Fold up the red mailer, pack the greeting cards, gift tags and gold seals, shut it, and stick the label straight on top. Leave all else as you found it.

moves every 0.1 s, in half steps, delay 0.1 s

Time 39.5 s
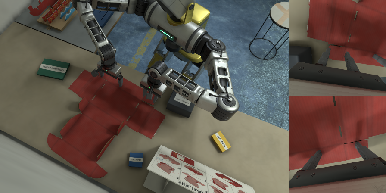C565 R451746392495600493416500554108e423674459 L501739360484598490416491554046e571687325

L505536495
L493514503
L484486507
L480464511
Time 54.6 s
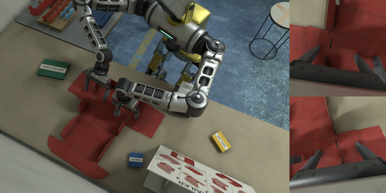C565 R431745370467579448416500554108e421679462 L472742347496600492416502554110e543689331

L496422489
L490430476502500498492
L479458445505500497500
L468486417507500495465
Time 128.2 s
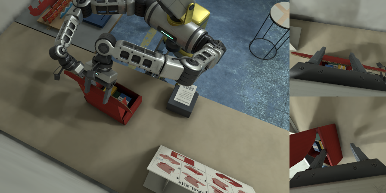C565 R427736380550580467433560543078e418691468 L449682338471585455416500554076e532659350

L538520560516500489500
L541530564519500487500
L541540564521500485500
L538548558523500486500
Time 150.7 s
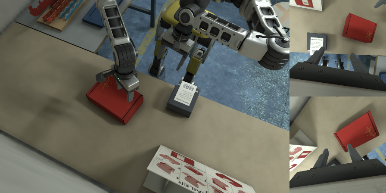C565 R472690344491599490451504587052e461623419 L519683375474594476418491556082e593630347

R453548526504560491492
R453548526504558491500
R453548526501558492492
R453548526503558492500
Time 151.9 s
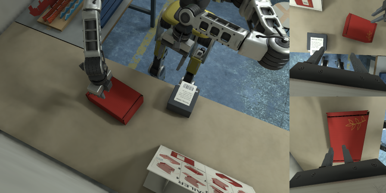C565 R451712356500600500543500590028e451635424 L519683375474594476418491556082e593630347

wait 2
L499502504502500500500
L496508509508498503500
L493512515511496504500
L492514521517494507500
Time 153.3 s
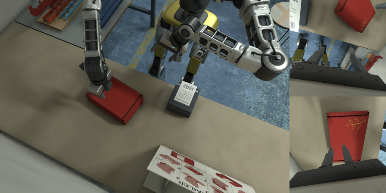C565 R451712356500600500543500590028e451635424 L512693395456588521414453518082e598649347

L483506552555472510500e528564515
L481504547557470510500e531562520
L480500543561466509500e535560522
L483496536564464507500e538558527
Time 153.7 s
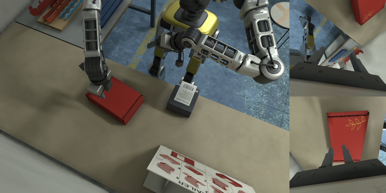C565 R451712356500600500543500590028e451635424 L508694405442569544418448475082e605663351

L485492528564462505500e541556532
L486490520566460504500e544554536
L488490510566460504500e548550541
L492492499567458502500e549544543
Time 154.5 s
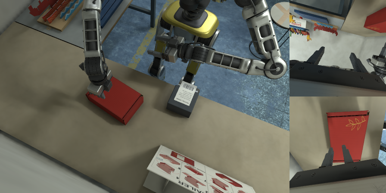C565 R451712356500600500543500590028e451635424 L505692405410518539462511408082e625682369

L521516461563458499500
L526520456559458500500e550510550
L532526455557458500500e551508554
L540530456553458499500e548500549
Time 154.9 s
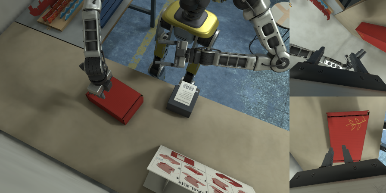C565 R451712356500600500543500590028e451635424 L511696396401505513492553416082e636684380

L546530457551460501500e545492545
L552534459547460500500e541488542
L556534461542462501500e538484537
L557534466538464503500e534484535
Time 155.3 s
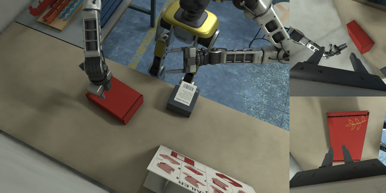C565 R451712356500600500543500590028e451635424 L522703387401504485513580441082e645681389

L558532470534466502500e531482530
L558530474532468502500e528480527
L557528478528470503500e524482525
L556524482524472502500e523480520
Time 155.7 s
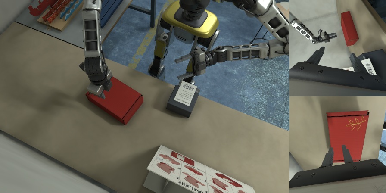C565 R451712356500600500543500590028e451635424 L535710382408508463522592466082e652676395

L551522485520474502500e519482518
L547518488518478503500e516484515
L543516489516480503500e514486513
L536512492512484502500e512486510
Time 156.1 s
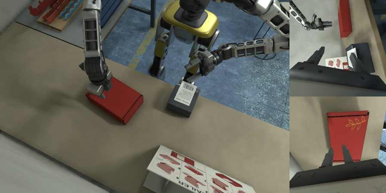C565 R451712356500600500543500590028e451635424 L546714379415513449524596484082e655672398

L530508493510486502500
L525508496508490501500
L519506497504492501500
L511504498502496498500
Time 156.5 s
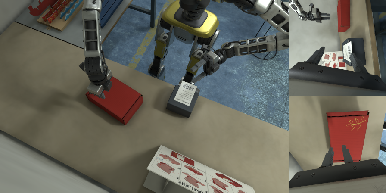C565 R451712356500600500543500590028e451635424 L552716378419515443524597491082e657670399

hold
L500500500500500500500
hold
hold
L515526507505492517467
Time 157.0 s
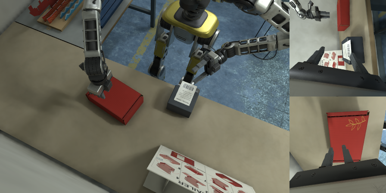C565 R451712356500600500543500590028e451635424 L552716378420516443525597492082e657670399

L526552513510484532460
L519554509510484534460
L504544499507488528484
L490528488503494515500
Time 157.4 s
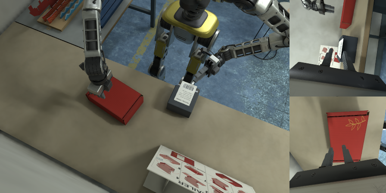C565 R451712356500600500543500590028e451635424 L556726379424501435502600500026e653680407

L481516480501498504500
L477508480
L477502480
L479500482500500500500
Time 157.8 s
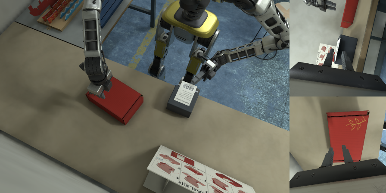C565 R451712356500600500543500590028e451635424 L551729375425500434500600500026e650685407

L482500485
L490500490
L497498495500500500474
hold
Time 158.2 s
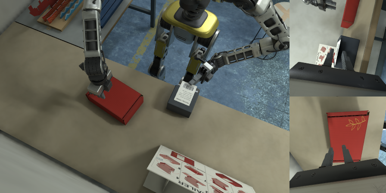C565 R451712356500600500543500590028e451635424 L549728373425500434499600500022e648686407

hold
hold
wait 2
L500496502
L500488502
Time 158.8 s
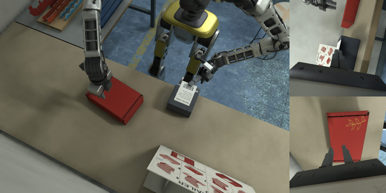C565 R451712356500600500543500590028e451635424 L549728373425500434500600500000e648686407

L500476502
L500468502
L500458500
L500454500
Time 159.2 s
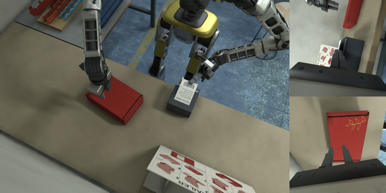C565 R451712356500600500543500590028e451635424 L549721373425500434500600500000e651683406

L500468500
hold
hold
hold
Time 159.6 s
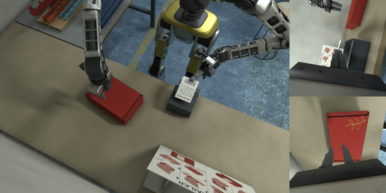C565 R451712356500600500543500590028e451635424 L549717373425500434500600500000e652681405

hold
L470498495500502498500
L441498489500504498500
L420496492502504498500
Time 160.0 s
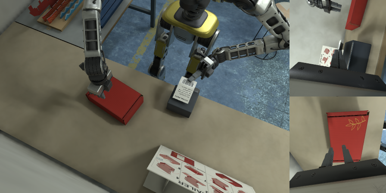C565 R451712356500600500543500590028e451635424 L542717372424500435500600500000e649685406

L411496496503506496500
L405496499503506494500
L404496501503506494500
L404496501503506496500
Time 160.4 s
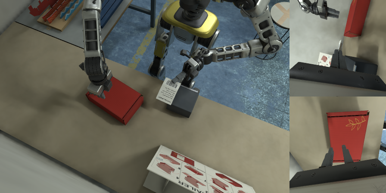C565 R451712356500600500543500590028e451635424 L522716371422504438503600502000e635699410

L405498499503506496500
L405498499503506496500
L406500502503506494500
L406502502503506494500
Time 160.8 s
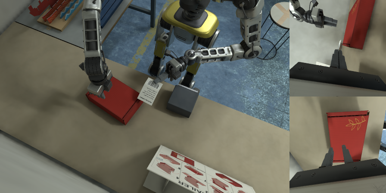C565 R451712356500600500543500590028e451635424 L501716370420507441506600504000e617708410

L406502502505506497500e414518472
L405502499503506496500
L407502500503506494500
L407502500503506494500
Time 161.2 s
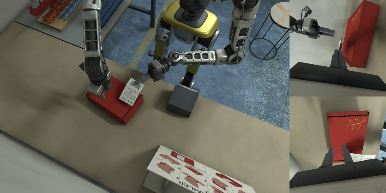C565 R451712356500600500543500590028e451635424 L480716370417510445509599506000e597711405

L411504500503506496500
L423504500503504496500
L439506501503504496500
L469516503
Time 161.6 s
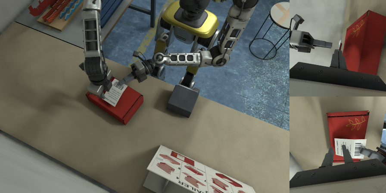C565 R451712356500600500543500590028e451635424 L463717370416513448511599507000e581710402

L495528505
L507530507
L505526507
L505524505
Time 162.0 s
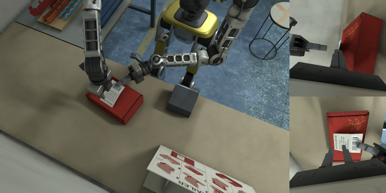C565 R451712356500600500543500590028e451635424 L462722371416514448512599507000e581711405

L503524505
L501518504
L502512502
hold
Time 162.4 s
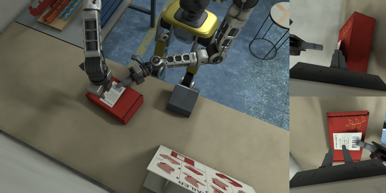C565 R451712356500600500543500590028e451635424 L463726372416514448512599507000e581711407

hold
L500502500
hold
L500500500
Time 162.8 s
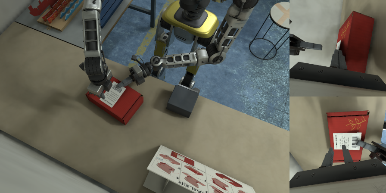C565 R451712356500600500543500590028e451635424 L463727372416514448512599507000e581711407

hold
hold
R502530498500500500472
R503560496
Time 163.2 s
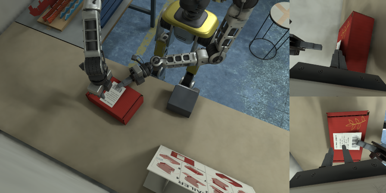C565 R451714355500600500543500590008e451636424 L463727372416514448512599507000e581711407

R504570499500500498500
R504560501
R502546502
R500532500
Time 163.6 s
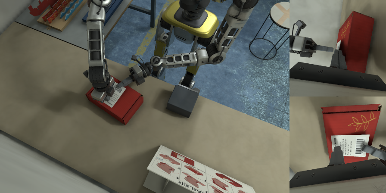C565 R452728355501600500543499590000e454645422 L463727372416514448512599507000e581711407

R500520500
R500514500 L500500500500500500510
R500512500 L500500500500500500507
hold
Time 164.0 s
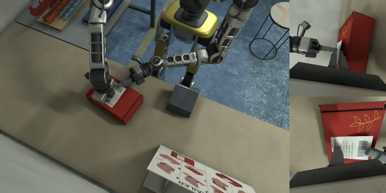C565 R451730355501600500543500590000e455647421 L463726372416513448511599507010e581711407

hold
L500500498500500500506
L500496498
L500492500500500500509
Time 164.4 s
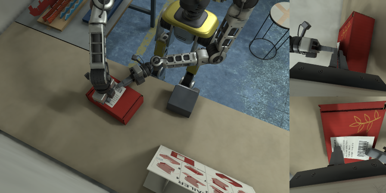C565 R451730355500600500543500590000e455647421 L463726372416514448511599507005e581711407

L501492504
L505494507
L511498516
R500508500500500500514 L520498526
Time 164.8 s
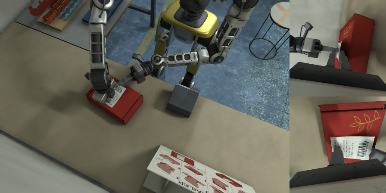C565 R451730355500600500543500590000e455647421 L465725374416514448512599507014e583711408

R502502502 L526498535
R505494507500500500518 L527496539500500500517e530504505
R518486524 L523498532e523502494
R529482542 L518498524500500500539e516500493
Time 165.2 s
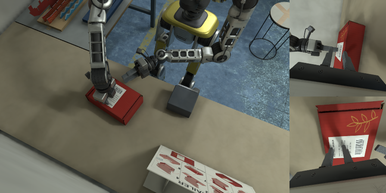C565 R453729358500600500543500590028e452644423 L470724382416514448512599507031e589712409

R536492551 L513500519e511498494
R534506547 L511498516500500500520e508498491
R521514528 L520492526e513498482
R508516512 L529486540500500500511e521496475
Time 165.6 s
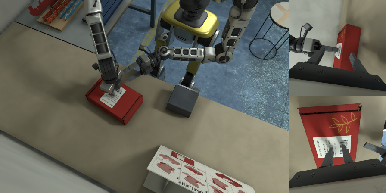C565 R460729367500600500543500590028e446638428 L474723387416514448512599507079e592712407

R502514502 L534482547e521494475
R500512500 L532482546e515494474
L519490528e501494470
Le492492468
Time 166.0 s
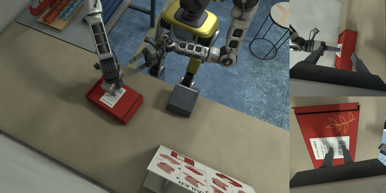C565 R460730367500600500543500590028e446639428 L480720396416514448512599507090e595711403

L498500500500500500510e486490467
L510496514e497494483
L525488533e513502506
R500502500 L523488531e514504513
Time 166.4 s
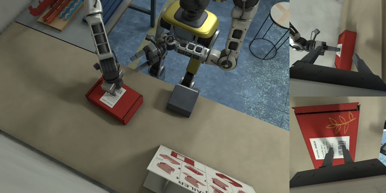C565 R460730367500600500543500590027e446639428 L483718399416514448512599507100e595710398

R500490500500500500525
R498462498
R497432495500500500531e494458509
R495420493e496452509
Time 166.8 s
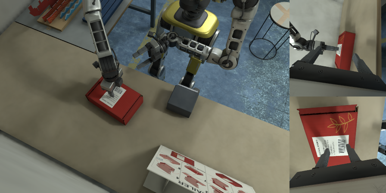C565 R459722367500600500543501590076e445634429 L484718401416514448512599507100e595710399

R495420493500500498524e499452508 L500500500
R493420493e498458510
R495420493
R497444495
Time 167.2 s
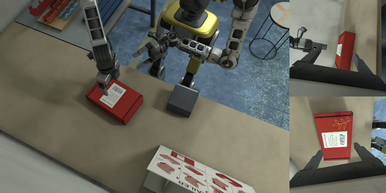C565 R458704365501600499543500590100e445624432 L484718401416514448512599507100e595710399

R498478498
R498498498
hold
hold
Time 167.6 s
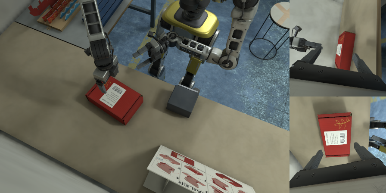C565 R458701365501600500543500590100e445623432 L484718401416514448512599507100e595710399

hold
hold
hold
hold
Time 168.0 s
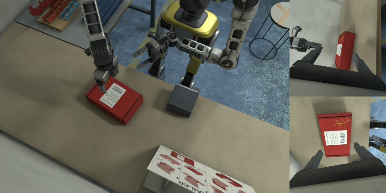C565 R458701365501600500543500590100e445623432 L484718401416514448512599507100e595710399

hold
hold
hold
hold
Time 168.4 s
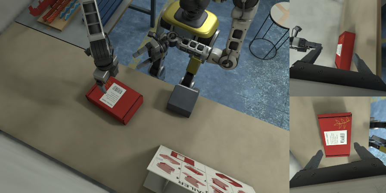C565 R458701365501600500543500590100e445623432 L484718401416514448512599507100e595710399

done
